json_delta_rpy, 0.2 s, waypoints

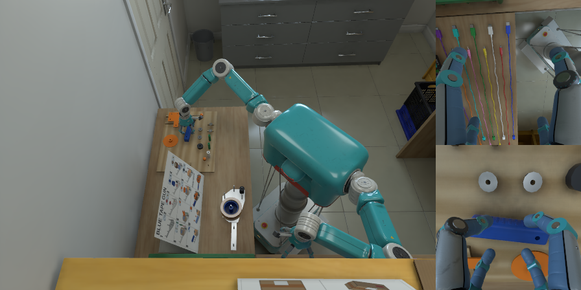R 271 -652 58, -1 0 -100, 100 4 -1, 57, tips 0 -35 123, 35 0 123, 0 35 123, -36 0 123. L 390 234 305, 0 0 -100, 0 -100 0, 126, tips 0 73 123, 73 0 123, 0 -73 123, -73 0 123. Camera 773 310 1476, -33 -44 -83, -75 66 -5

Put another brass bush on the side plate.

{"right": {"position": {"x": -5.1, "y": -20.9, "z": 8.9}, "rotation": {"roll": 0.3, "pitch": -0.1, "yaw": 6.8}, "grip": 0.38, "thumb": {"thumb_x": 0.0, "thumb_y": 4.3, "thumb_z": 0.0}, "index": {"index_x": -4.5, "index_y": 0.0, "index_z": 0.0}, "middle": {"middle_x": 0.0, "middle_y": -4.6, "middle_z": 0.0}, "ring": {"ring_x": 4.6, "ring_y": 0.0, "ring_z": 0.0}}, "left": {"position": {"x": 0.7, "y": -0.1, "z": 0.7}, "rotation": {"roll": 0.2, "pitch": 0.2, "yaw": 0.0}}}
